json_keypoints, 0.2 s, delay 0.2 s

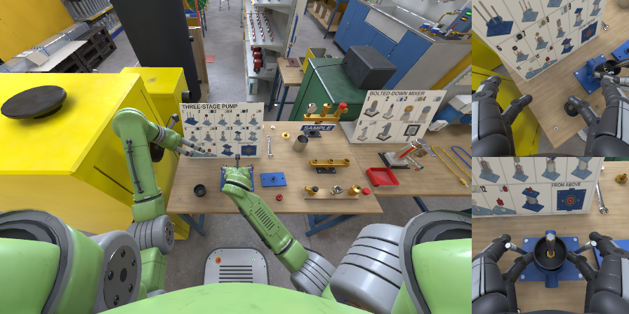R 476 -5 112, 68 -1 -73, 0 -100 1, 124, tips 18 -71 146, 18 70 146, -18 34 147, -18 -34 147. L 527 214 231, 41 -29 -86, -57 -82 0, 126, tips 18 85 141, 18 -84 142, -18 -39 147, -18 39 147. Base. Head 0 55. Camera 105 1 749, 57 0 -82, 0 -100 0
{"right": {"points": [394.6, -4.2, 200.2, 476.6, 67.1, 112.0, 476.1, -77.2, 112.8], "thumb": [18.4, -70.7, 146.1], "index": [18.4, 69.6, 145.8], "middle": [-18.4, 33.8, 147.0], "ring": [-18.4, -33.8, 146.9]}, "left": {"points": [477.8, 248.4, 334.5, 485.5, 153.9, 230.8, 569.1, 273.8, 230.8], "thumb": [18.4, 85.5, 140.9], "index": [18.4, -84.2, 141.7], "middle": [-18.4, -38.9, 146.7], "ring": [-18.4, 39.2, 146.6]}, "base": [0.0, 0.0, 0.000], "head": [0.001, 0.959]}

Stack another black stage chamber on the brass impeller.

{"right": {"points": [389.7, -4.1, 194.2, 475.7, 67.1, 109.7, 475.1, -77.3, 110.7], "thumb": [18.4, -70.9, 146.0], "index": [18.4, 68.9, 145.8], "middle": [-18.4, 23.8, 145.6], "ring": [-18.4, -23.7, 145.0]}, "left": {"points": [477.5, 248.0, 334.7, 485.3, 153.7, 230.9, 568.7, 273.4, 231.0], "thumb": [18.4, 86.2, 141.2], "index": [18.4, -85.0, 142.0], "middle": [-18.4, -38.8, 146.8], "ring": [-18.4, 38.8, 146.4]}}
